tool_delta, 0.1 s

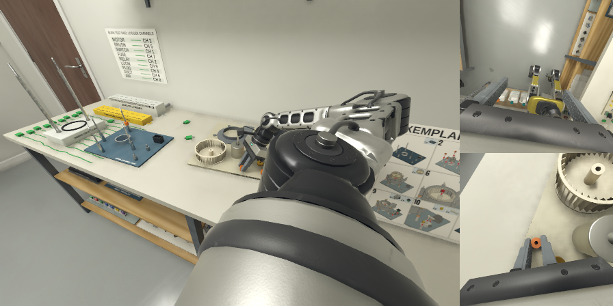R 53 453 492, -45 88 -14, -29 0 96, 18. L -304 41 -131, 0 100 0, 40 0 91, 110. Base. Head -66 38. Camera 483, 0 61 79, 100 0 0

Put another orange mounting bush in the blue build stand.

R505500493500500500482 E500500
